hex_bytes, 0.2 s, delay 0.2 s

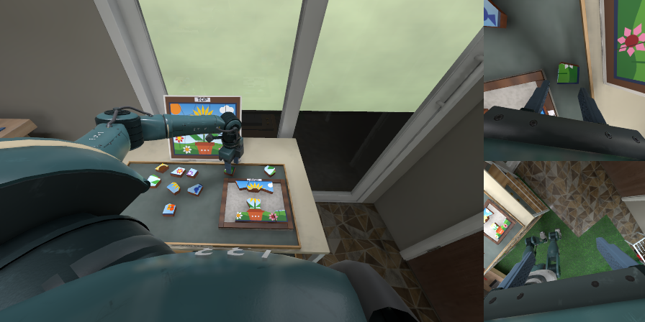R 444 88 34, 0 100 0, 85 0 -53, 110. L -39 536 490, 0 100 0, 46 0 89, 52. Base. Head 32 46. Camera 1369, 0 72 70, 100 0 0

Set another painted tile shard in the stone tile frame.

8008008008008008000008038138048077FA7D986C800800800800800
